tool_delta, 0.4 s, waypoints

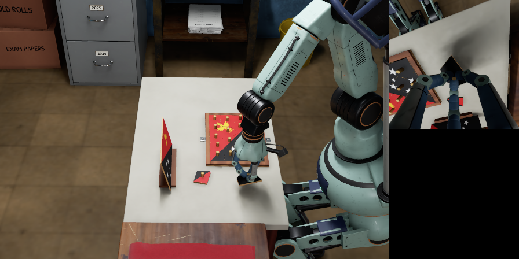R 173 1123 1090, 0 100 0, -74 0 -67, 4, tips 0 -11 146, 9 5 146, -8 5 146. Base. Camera 1178, 1 66 75, 100 -1 0

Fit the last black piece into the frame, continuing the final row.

R447439490500500454496t500512494i485491490m515491490 B500500500
